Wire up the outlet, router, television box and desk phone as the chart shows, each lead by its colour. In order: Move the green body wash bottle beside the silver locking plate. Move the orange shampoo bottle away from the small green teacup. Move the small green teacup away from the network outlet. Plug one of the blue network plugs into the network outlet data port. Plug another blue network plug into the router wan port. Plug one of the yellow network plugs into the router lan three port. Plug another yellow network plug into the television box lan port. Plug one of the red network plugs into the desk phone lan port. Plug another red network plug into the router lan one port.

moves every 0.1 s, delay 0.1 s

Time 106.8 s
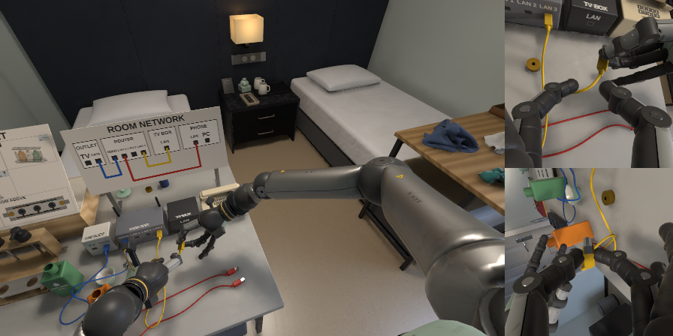C543 R449663340419547466544588517008t500486645i523578645m500512646r477578645e568588331 L444656323506565576594471518021t500520645i523397629m500481647r477398629e405633197

R492503494505492513500m500489495 L503504502
R495502496504494509500t500506498m500490496 L502502502
R497501497502497505500 L501501501
R499500498501499502500
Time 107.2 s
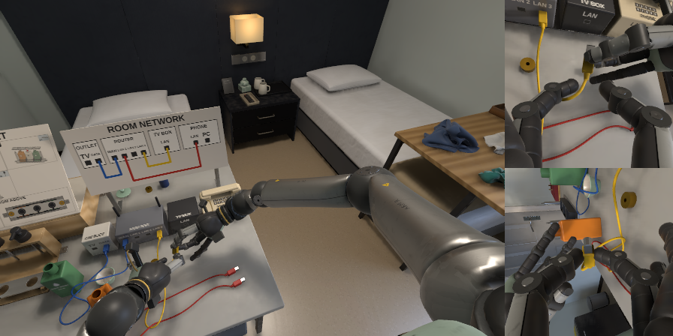C543 R446664338416536459527593527008t500486645i523578645m500512646r477578645e563593329 L445658324507564576594470517021t500520645i523397629m500481647r477398629e406634197

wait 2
Rm500491496
hold
R500499500
Rm500490496
R500499500t500507497m500489496
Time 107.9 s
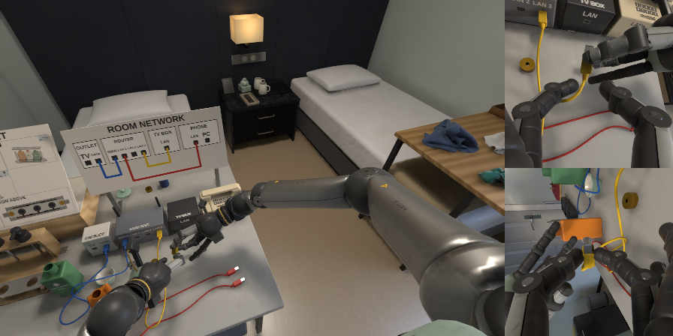C543 R446664338416535459526593527008t500486645i523578645m500512646r477578645e562594329 L445658324507564576594470517021t500520645i523397629m500481647r477398629e406634197

hold
hold
L500500501
L500502504
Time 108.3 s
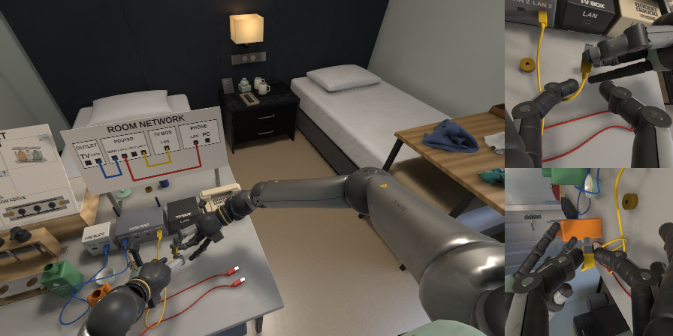C543 R446664338416535459526593527008t500486645i523578645m500512646r477578645e562594329 L445658324507564576594470517021t500520645i523397629m500481647r477398629e406634197

L499506508
L499509511500500501500
L500510512
L500510512501499501500
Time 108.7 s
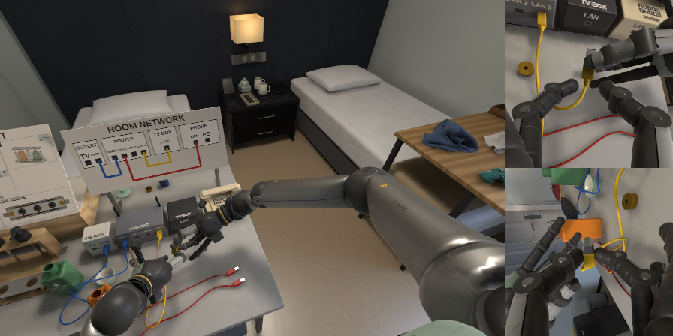C543 R446664338416535459526593527008t500486645i523578645m500512646r477578645e562594329 L444661328507564576594470517021t500520645i523397629m500481647r477398629e407635200

L501507509
L501503504
L500501501
hold
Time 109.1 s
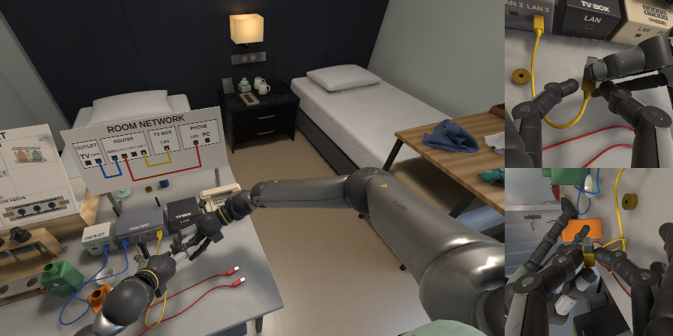C543 R446664338416535459526593527008t500486645i523578645m500512646r477578645e562594329 L444664332506564577594471517021t500520645i523397629m500481647r477398629e409636203

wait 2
Lt500497500m500503500
L501500499t500495500m500505500
hold
Lt500495500m500505500
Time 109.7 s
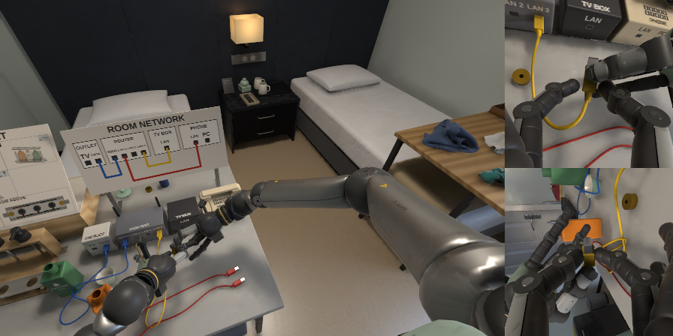C543 R446664338416535459526593527008t500486645i523578645m500512646r477578645e562594329 L444664332506564577594471517018t500518645i523397629m500483647r477398629e409636203

Lt500495500m500505500
Lt500495498m500507497
Lt500485493i500503502m500524488r500503502
Lt500475486i500506505m500537476r500506505
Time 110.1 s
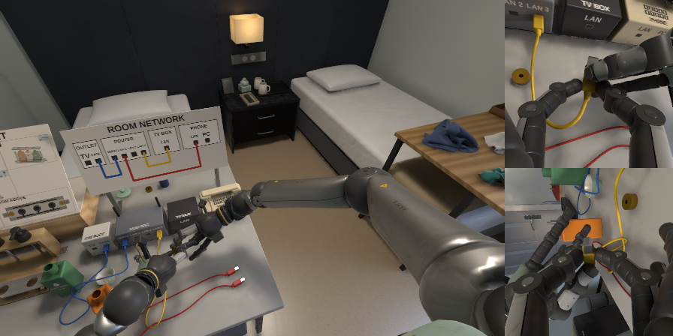C543 R446664338416535459526593527008t500486645i523578645m500512646r477578645e562594329 L444664332506564577594471517012t500515645i523397629m500486647r477398629e409636203

Lt500472484i500506505m500540472r500508507
Li500506505m500540472r500506505
Li500506505m500540473r500505503
Li500507505r500504503
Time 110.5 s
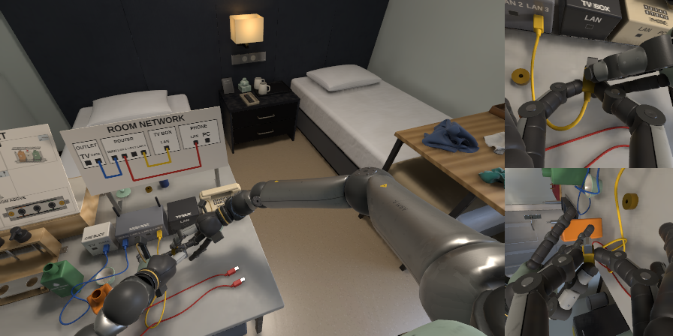C543 R446664338416535459526593527008t500486645i523578645m500512646r477578645e562594329 L444664332506564577594471517008t500513644i523404634m500488646r477406637e409636203

Li500507505r500503502
Rt500504499m500494498
Rt500501500m500499500
Rt500499500m500501500
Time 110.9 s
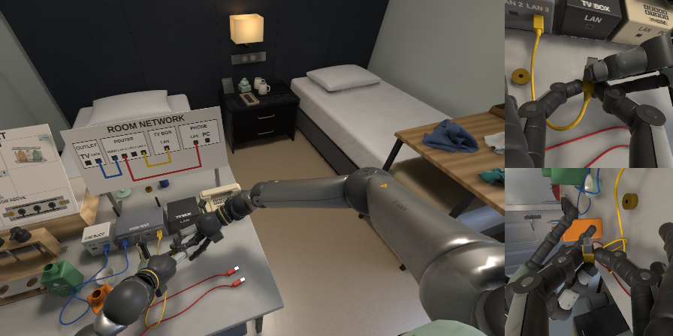C543 R446664338416535459526593527008t500486645i523578645m500512646r477578645e562594329 L444664332506564577594471517008t500513644i523411640m500488646r477411640e409636203

Lr500501501
Rt500499499m500501499
Rt500499500i500502499m500502500r500502499
Rt500495500i500503499m500505500r500503499 Lr500500499
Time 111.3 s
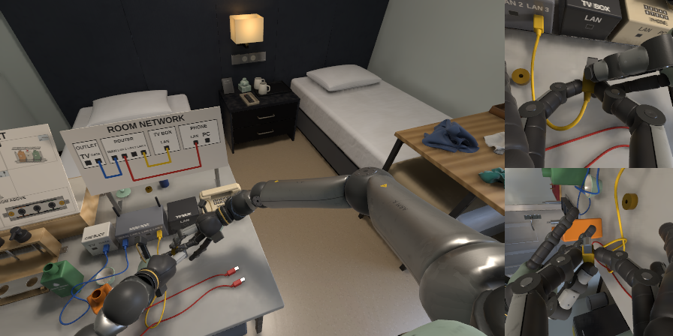C543 R446664338416535459526593527012t500484645i523578645m500513647r477578645e562594329 L444664332506564577594471517008t500513644i523412641m500488646r477411640e409636203

Rt500494499i500514493r500514493
Rt500496500i500517491m500504500r500517491
Ri500516490r500516490
R503498500i500511492r500511492
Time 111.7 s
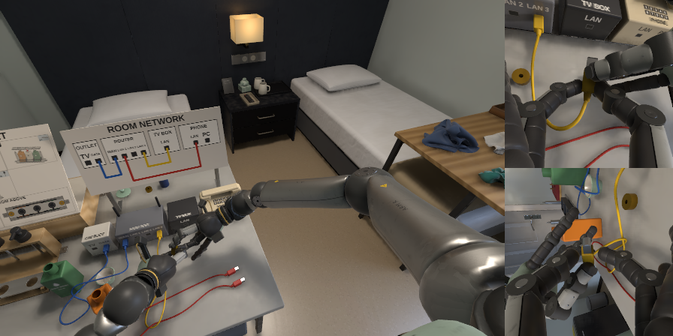C543 R446664338416535459526593527021t500479645i523589639m500518647r477589639e562594329 L444664332506564577594471517008t500513644i523412641m500488646r477415643e409636203

R508496502
R516491506r500507494
R526486511i500504496r500504496
R534482512498504496500i500504496r500504496
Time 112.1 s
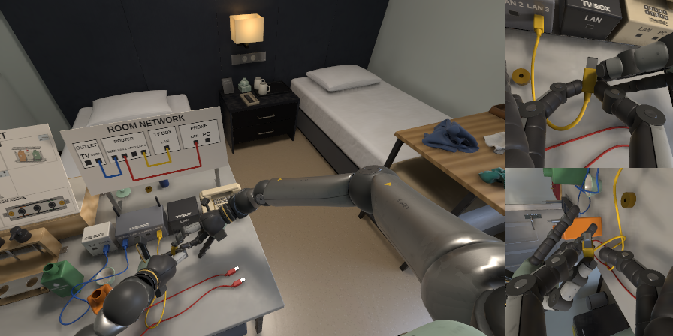C543 R449663340416535459526593527022t500479645i523599633m500519647r477599633e565592330 L444664332506564577594471517008t500513644i523412641m500488646r477416643e409636203

R537481509495509491500r500502498
R533485504494513488500i500502498
R525493497493516485500
R517500494492517484500 L500498502499500501500
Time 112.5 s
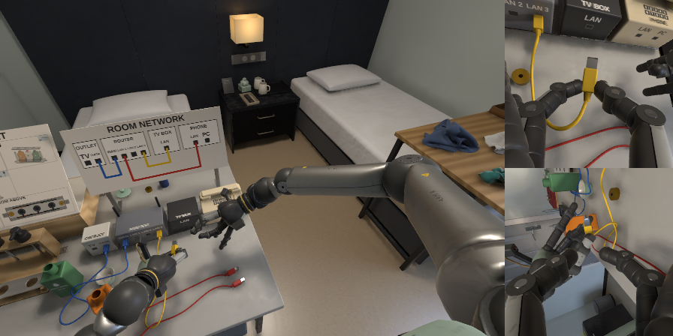C543 R464656344416543467539590518022t500479645i523599633m500519647r477603629e581585329 L444664332506564577594471517008t500513644i523412641m500488646r477416643e409636203

R513503493492518483500 L500496507497498502500
R512505492492518483500i500505495 L502497515494496504500e507504530
R511506492492518483500 L505500525490493507500
R510507492492517484500 L507508533487491509500
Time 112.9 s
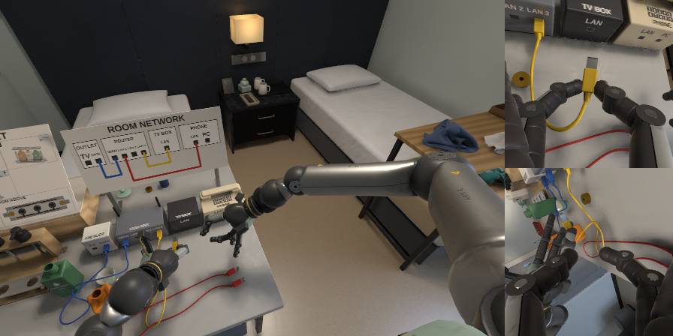C543 R471657342422560483562578494022t500479645i523597634m500519647r477603629e591581327 L445664336502567574594475521008t500513644i523412641m500488646r477416643e410637210

R510507492492517484500 L508519538485490511500
R511507492492518483500 L506526536487491510500
R510507492492518483500i500502498 L502527528491493507500
R509507490492517483500 L500523518494496504500
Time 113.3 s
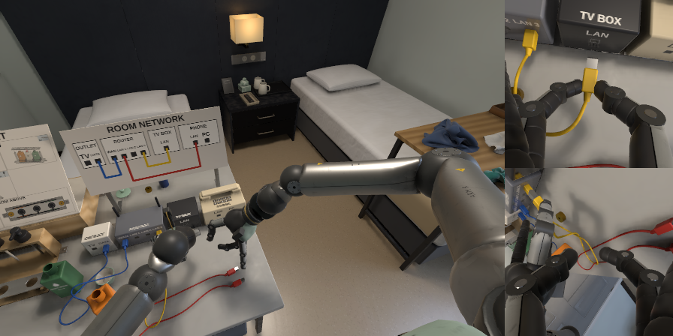C543 R475661339436576494573559467022t500479645i523598633m500519647r477603629e590579327 L447672351482579558593494537008t500513644i523412641m500488646r477416643e414634237

R508507490492517483500i500505496 L499516510498498502500
R508508491492518482500 L499509504
R509510492492518482500 L499503501500500500500
R509512493492518483500e468496510
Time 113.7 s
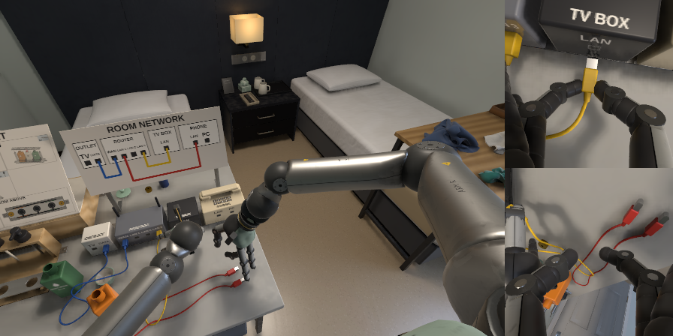C543 R480665336456590498573535441022t500479645i523599632m500519647r477603629e582578331 L446680357476581553591500541008t500513644i523412641m500488646r477416643e418633246

R509514493492518483500
R509518493493516484500
R507523493494514486500
R505522494495511489500
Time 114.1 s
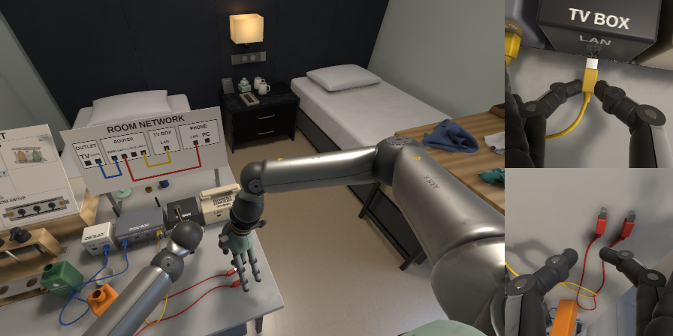C543 R485672333478597496560510421022t500479645i523602630m500519647r477603629e570578334 L447680357476582553591500541008t500513644i523412641m500488646r477416643e419633246

R503517496497506494500
R502511498
R501505499 L500499499
R500500499501500500500
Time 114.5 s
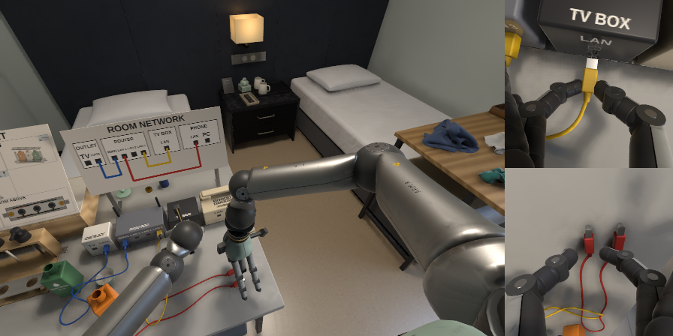C543 R487680332488599492552500415022t500479645i523602630m500519647r477603629e563582333 L447680357476582553591500541008t500513644i523412641m500488646r477416643e419633246

hold
hold
hold
hold
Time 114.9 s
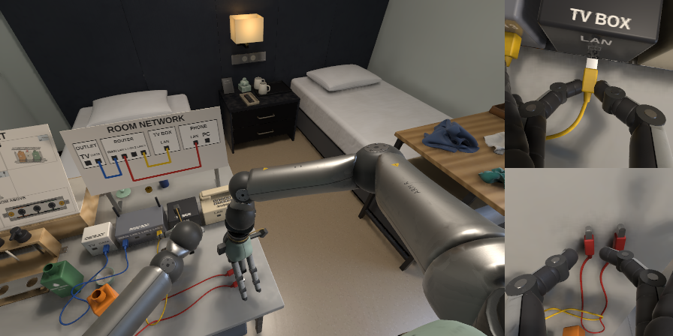C543 R487680332488599493552500415022t500479645i523602630m500519647r477603629e563582334 L447680357476582553591500541008t500513644i523412641m500488646r477416643e419633246

L500499500
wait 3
L499499500
L499498501
L499498503
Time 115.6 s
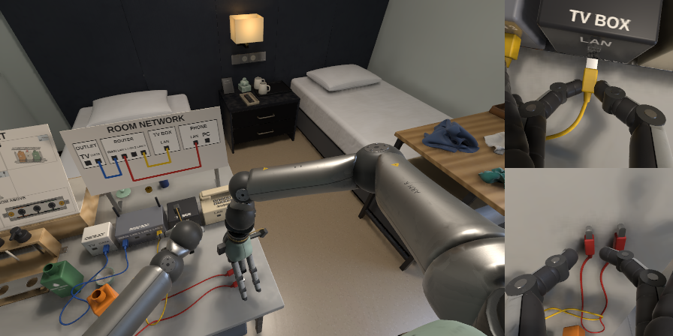C543 R486680332488599493552500415022t500479645i523602630m500519647r477603629e563582334 L446680357476582553591500541008t500513644i523412641m500488646r477416643e419633246

L498499504
L498499505
L498499505
L498499504
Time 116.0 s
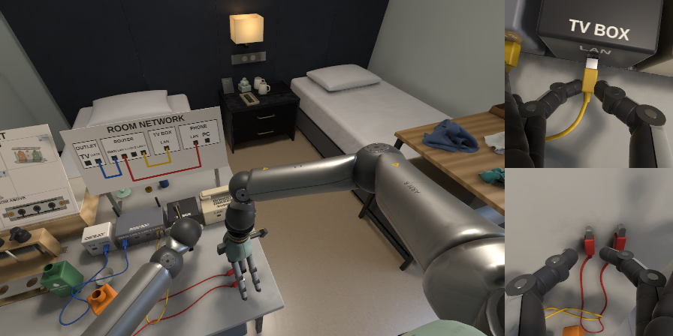C543 R487680332488599493552500415022t500479645i523602630m500519647r477603629e563582334 L446680359476582553591500541008t500513644i523412641m500488646r477416643e420632247

L499498502
L499498501
hold
hold
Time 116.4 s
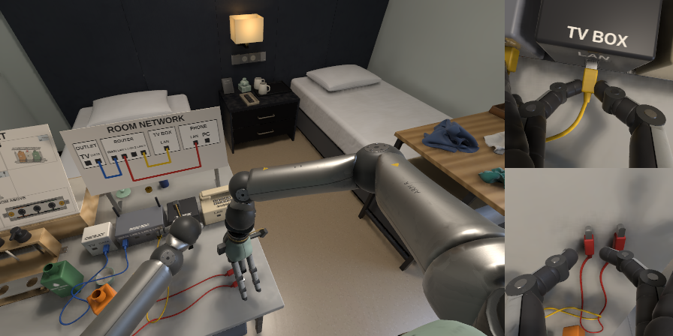C543 R486680332488599493552501415022t500479645i523602630m500519647r477603629e563582334 L445680361476582552591500541008t500513644i523412641m500488646r477416643e421632248

L499499501
L498498505
L496498508
L496498508
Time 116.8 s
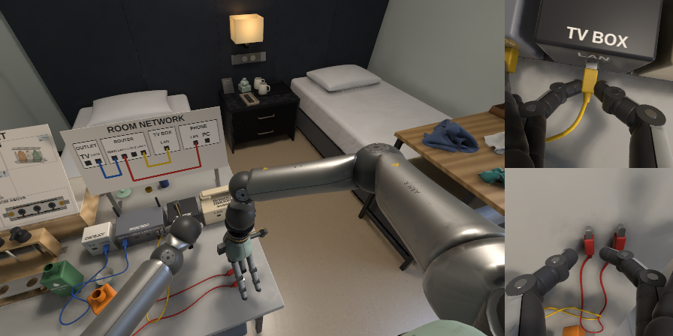C543 R486680332488599493552501415022t500479645i523602630m500519647r477603629e563582334 L445680361476582552591500541008t500513644i523412641m500487646r477416643e421632248

L496498508
hold
L496497508
L496497507
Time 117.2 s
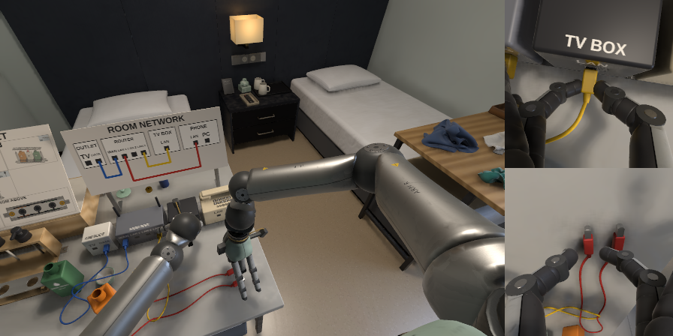C543 R486680332488599493552501415022t500479645i523602630m500519647r477603629e563582334 L444680363476582552591501541008t500513643i523412641m500487646r477416643e422632250

L497497507
L496497508
hold
L496497509
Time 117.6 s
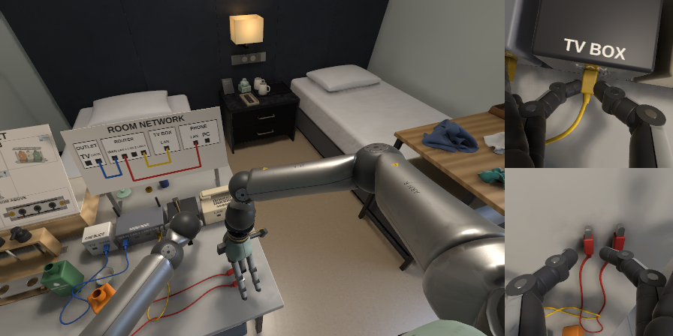C543 R486680333488599493552501415022t500479645i523602630m500519647r477603629e563582334 L444680364476582552591501541008t500513643i523412641m500487646r477416643e422632251

hold
hold
L499498499501500500500
L499497498
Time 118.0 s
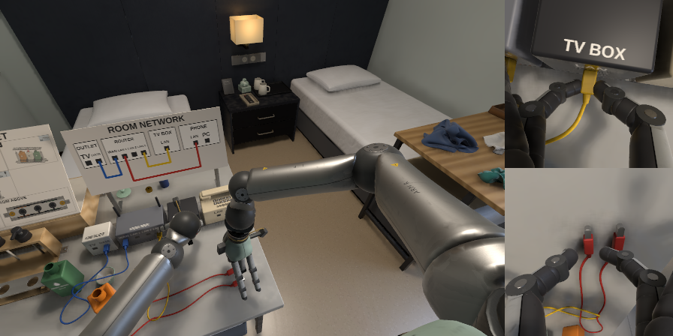C543 R486680333488599493552501415022t500479645i523602630m500519647r477603629e563582335 L444680364476582552591501541008t500513643i523412641m500487646r477416643e423632251

L500497497501500500500
L500497495
hold
hold
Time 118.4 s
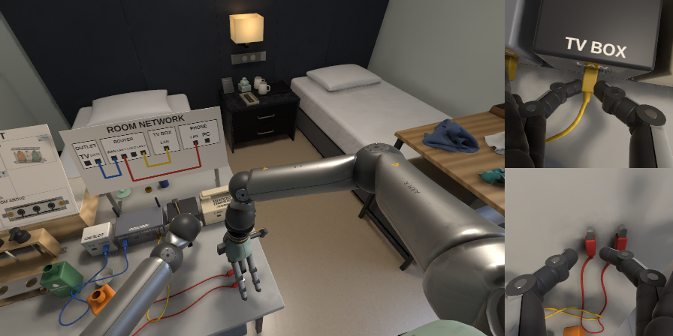C543 R487681332488599493552500415022t500479645i523602630m500519647r477603629e563582333 L445680362476582553591500541008t500513644i523412641m500487646r477416643e422632248

L500498498
hold
hold
hold
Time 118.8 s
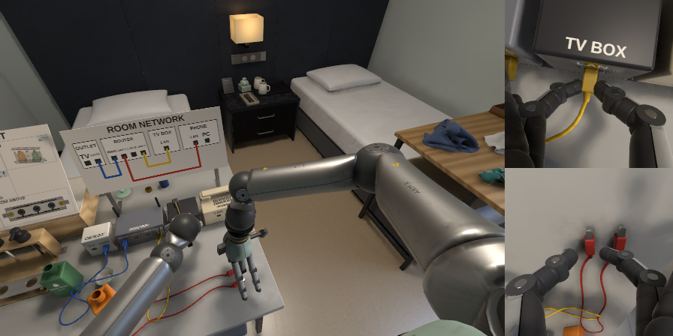C543 R487680332488599493552500415022t500479645i523602630m500519647r477603629e563582333 L444680362476582553591500541008t500513644i523412641m500487646r477416643e422632248

Lt500477488m500536478r500495497
R499501498 Lt500490496m500516493r500498499
R498503496500501500500 Lt500501500m500501500r500501500
R498504496 Lm500499500r500502501
R499505497500501499500 L500499498
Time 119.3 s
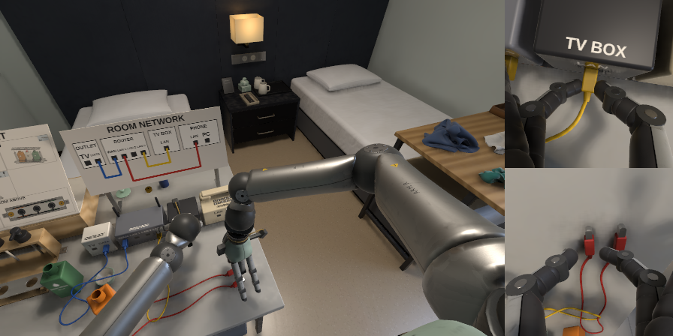C543 R486681331488599493551500414022t500479645i523602630m500519647r477603629e563582333 L444680362476582553591500541010t500514644i523412641m500487647r477415642e422632249

R500505497 Lt500500499m500500499r500502502
R500505498500501500500 Lt500502499i500497498m500498499r500499499
R499505498 Lt500503500m500496500r500497498
R500505498 Lt500503500
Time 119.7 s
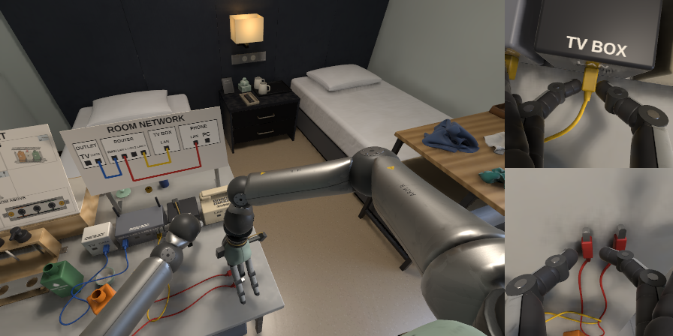C543 R486684331488599493550500414022t500479645i523602630m500519647r477603629e562584333 L445680362476582553591500541014t500516644i523412641m500485646r477416643e422632249

R500505499 Li500496497m500498500r500493496
R500505499 Li500493495m500499500r500488492
R499505499 Lt500502501i500493494r500484489
R500505499 Li500493494r500489492
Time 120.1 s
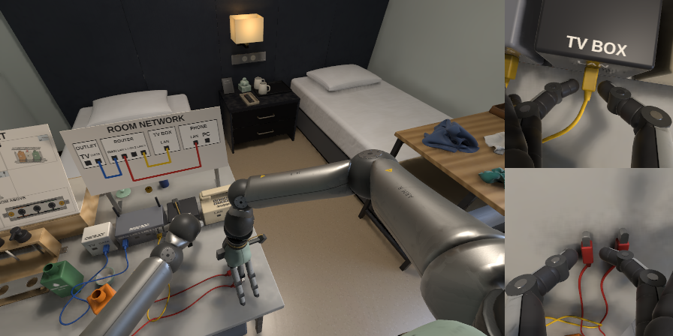C543 R486686331488599493550500413022t500479645i523602630m500519647r477603629e561585333 L444680362476582553591500541020t500519644i523407637m500482646r477414642e422632249

R500505499 Li500493494
R500505499 Lr500496497
R500505499 Lr500496497
R501499499 Lr500496497
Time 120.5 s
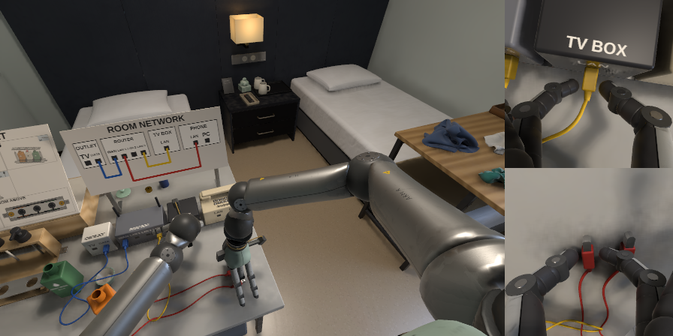C543 R485688331488599493550500413021t500480645i523602630m500519646r477603629e561586332 L444680362476582553591500541021t500520645i523399630m500482646r477404635e422632249

Lr500496496
R500499499 Lr500496496
Lr500495495
Lr500494495
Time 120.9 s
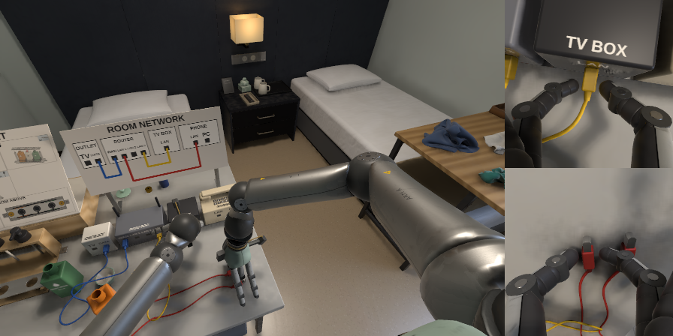C543 R486688331488599493550500413022t500479645i523602630m500519646r477603629e561586332 L444680362476582553591500541021t500520645i523398630m500482646r477401632e422632249

hold
Lr500496497
hold
Rt500503500m500497500
Rt500505500m500495500
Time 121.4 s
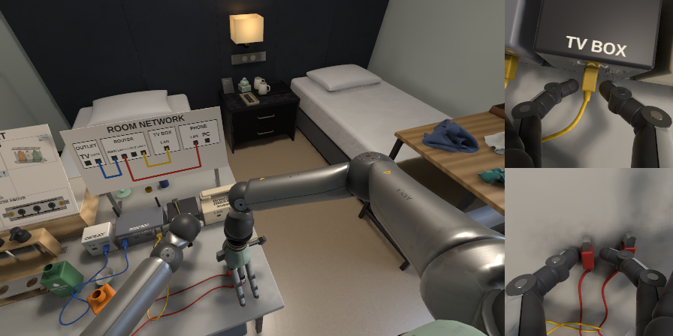C543 R486688331488599493550500413022t500479645i523602630m500519646r477603629e561586332 L445680362476582553591500541021t500520645i523398630m500482646r477396628e422632249

Rt500505500
Rt500505500m500495500 Lr500499498
Rt500503499m500495499r500499501
Rt500512495i500499501m500483492r500496504
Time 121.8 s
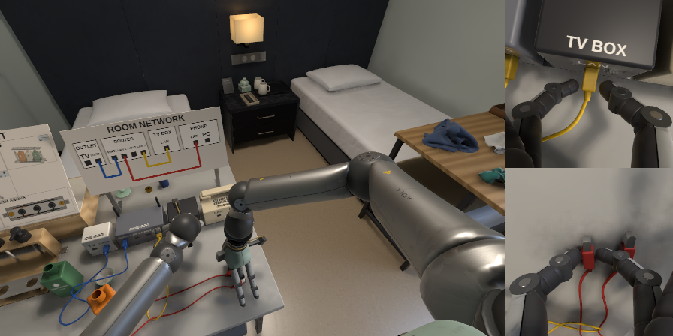C543 R486688331488599493550500413013t500484645i523602630m500514646r477603629e561586332 L445680362476582553591500541021t500520645i523398630m500482646r477397629e422632249

Rt500519491i500495504m500472485r500494505 Lr500498498
Rt500520491i500492506m500472485r500494505
R500496499t500519491i500493506m500472485r500494505 L500498499
R500491500i500494505r500494505 L500496498
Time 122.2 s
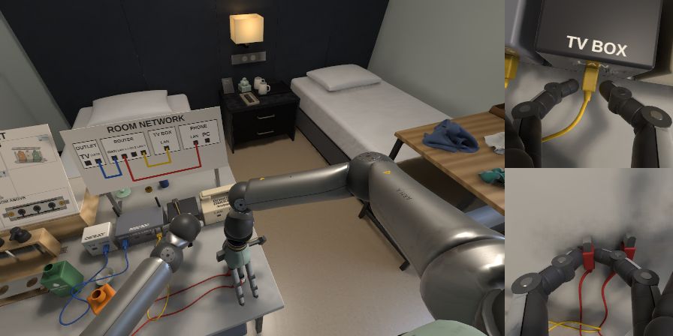C543 R486688331488599493550500413007t500486644i523597634m500511645r477598633e561586332 L444680362476582553591500541021t500520645i523398630m500482646r477399631e422632249

R498482500502498504500i500493504m500473485r500493505 L501493497
R496473501504494509500t500517492m500474486r500494504 L502489494
R495468502505490514500 L503484491r500496496
R492471503506487518500m500475487r500496503 L505479489
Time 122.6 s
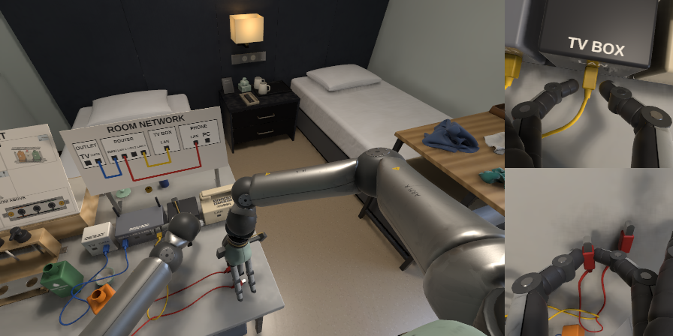C543 R485681331482598495554506416007t500487644i523587641m500511645r477590639e566583333 L445677361476582553591500541021t500520645i523398630m500482646r477399631e421632248

R491476504507486521500t500516492r500495503 L506475487500500500500r500495495
R491479505508486522500i500505497m500476487r500496502 L507472485r500494494
R491483504508486521500r500499500 L508471482500501500500r500493493
R490486504508486521500r500499500 L509472481501501499500r500497497
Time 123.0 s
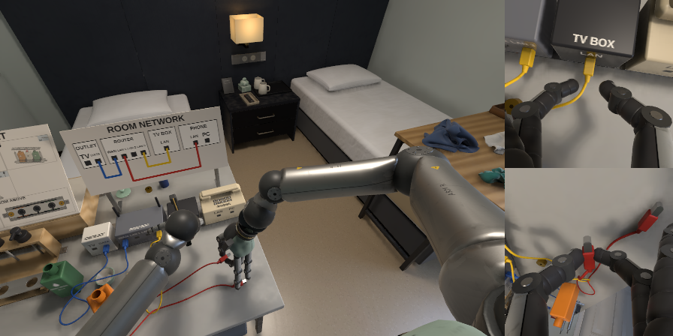C543 R480670333455589499564531430007t500487644i523584643m500511645r477585642e583581329 L447667356477582553591500540021t500520645i523398630m500482646r477399631e418632246

R490487505507486522500m500475487r500497502 L510476479501502498500r500499499
R490489506507485522500 L511478476501503498500
R490491505508486521500r500496502 L513480475502503497500
R490492505508486522500r500499500 L514483474503503496500
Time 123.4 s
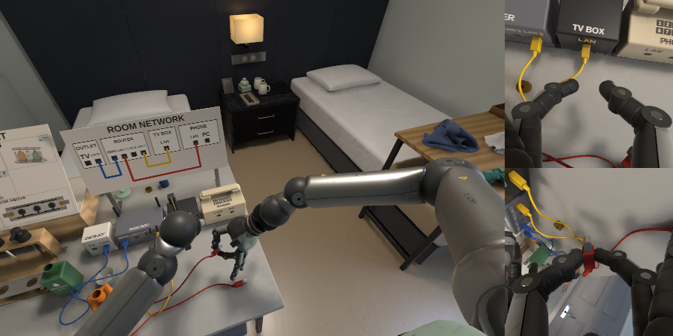C543 R475664336431572495563558449007t500487644i523588640m500511645r477583643e594584324 L452656347480581555593497537021t500520645i523398630m500482646r477398630e415633242

R491493505508486522500 L514485473502504496500
R491494506508486521500r500499500 L515486472502504496500
R490496505508486521500r500497501 L516488473503504496500
R489498505508486521500 L515491476503504497500e496503485
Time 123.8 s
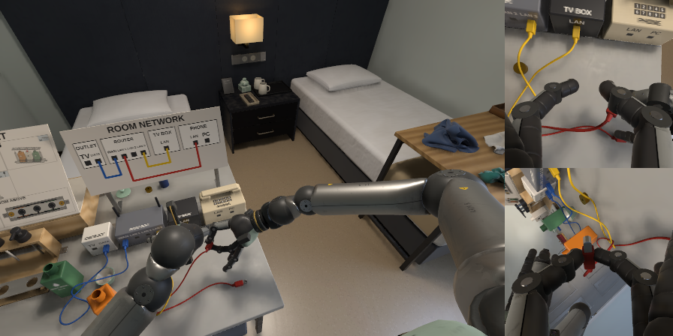C543 R471661339413548486550581469007t500487644i523589640m500511645r477581644e595588321 L458649336488580559594490532021t500520645i523398630m500482646r477399630e413634236

R489499505507487520500 L513495482502504497500e499503486
R490499505507488518500 L510502491502503497500e502503489
R493500503506490515500 L506507498501502498500e503504493
R495500502504493510500 L502507501501501499500e504504496
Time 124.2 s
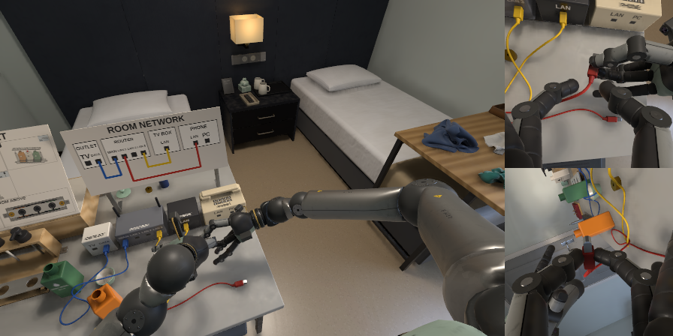C543 R467660341407524471528595488007t500487644i523589640m500511645r477579645e586596322 L465648329495578563595485526021t500520645i523398630m500482646r477399630e411635230

R497500500502497505500 L501504502e505503498
R498499499500499502500 Le504501499
hold
R500499499500500500500
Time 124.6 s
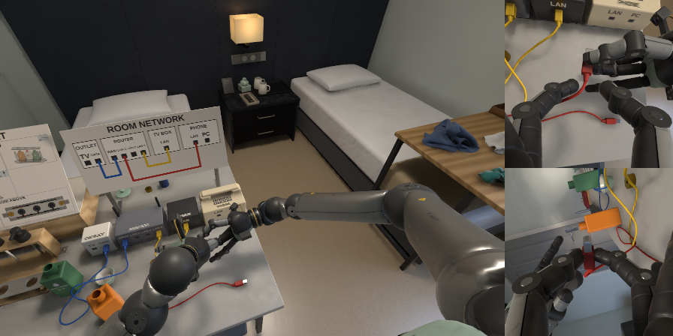C543 R465660342407515466519598492007t500487644i523589640m500511645r477579645e582598322 L465650330497577563595484525021t500520645i523398630m500482646r477399630e411635229

hold
hold
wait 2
L500501500
L499504502500500501500
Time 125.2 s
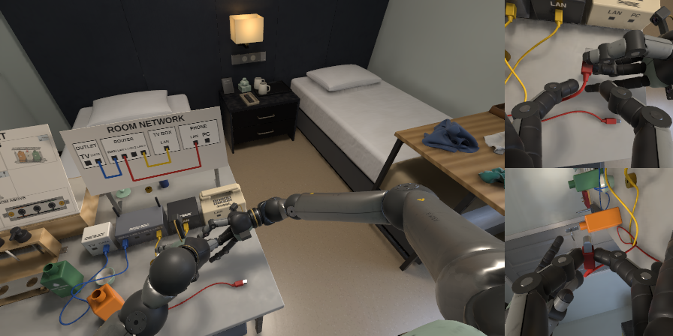C543 R465660342407515466519598492007t500487644i523589640m500511645r477579645e581599323 L465650330497577563595484525021t500520645i523398630m500482646r477399630e411635229

L498509506500501502500
L498512509500501502500
L498513510500501502500
L498513510
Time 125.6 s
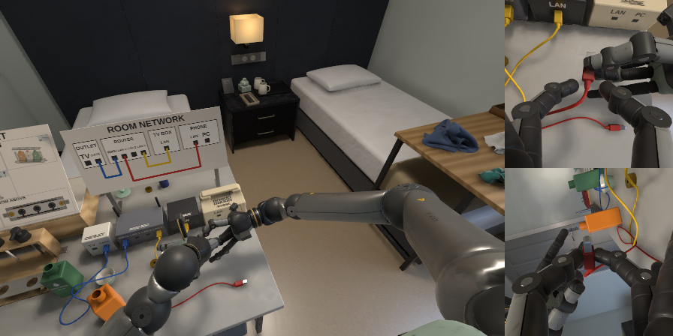C543 R465660342407515466519598492007t500487644i523589640m500511645r477579645e581599323 L465654333495577563596486524021t500520645i523398630m500482646r477399630e411635230

L499510507
L500506503
R500499499 L500501501
hold
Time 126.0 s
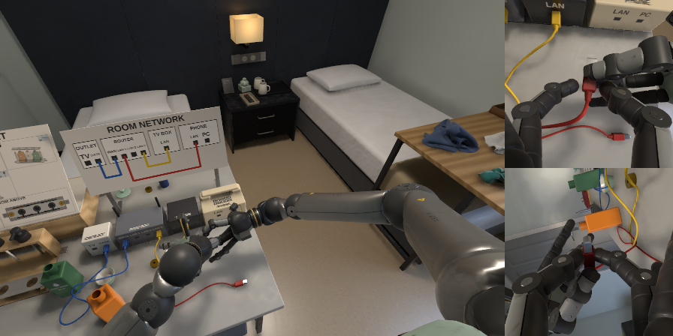C543 R465660342407515466519598492007t500487644i523589640m500511645r477579645e581598322 L464658336495577563596487524021t500520645i523398630m500482646r477399630e412635231

hold
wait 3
Lt500497500m500503500r500499499
Lt500495500m500504500
Lt500495500m500504500
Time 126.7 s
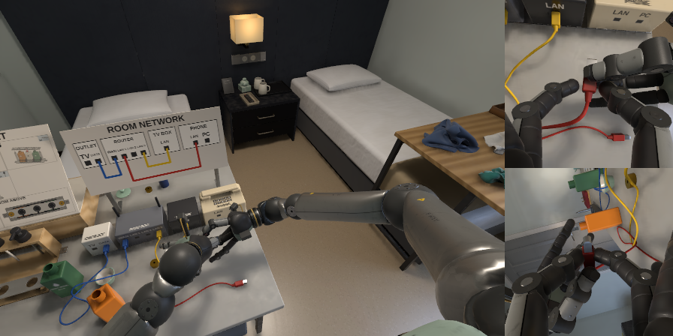C543 R465660342407515466519598492007t500487644i523589640m500511645r477579645e581598323 L464658336495577563596487524019t500519645i523398630m500483646r477399631e413636231

Lt500495500m500504500
Lt500495500m500504500r500498498
Lt500500499m500501500
Lt500490495i500502502m500516493r500499499
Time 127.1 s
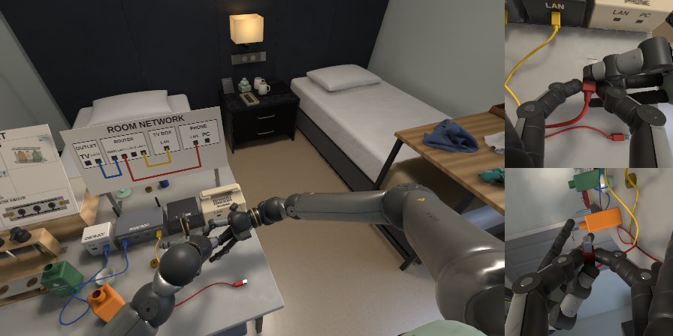C543 R465660342407515466519598492007t500487644i523589640m500511645r477579645e581598323 L464658336495577563596487524012t500515645i523398630m500486647r477400631e413636231

Lt500479489i500505504m500531482r500502501
Lt500471484i500506505m500540473r500505504
Li500506505r500506505
Li500506505r500505504
